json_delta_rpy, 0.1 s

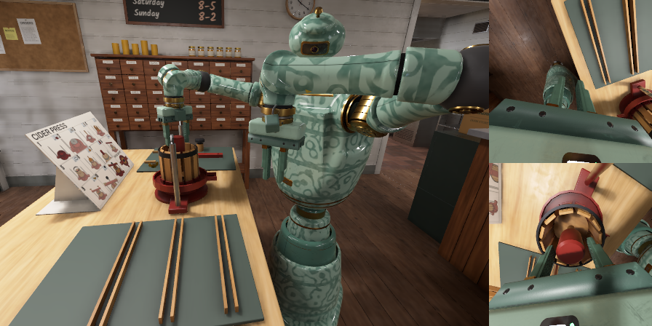R 506 -205 208, 0 0 -100, -97 -22 -1, 62. L 417 242 227, 0 0 -100, 53 -85 0, 22. Base. Camera 726 628 442, -48 -80 -36, -86 51 2

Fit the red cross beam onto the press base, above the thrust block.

{"right": {"position": {"x": 0.0, "y": -0.1, "z": 12.3}}}
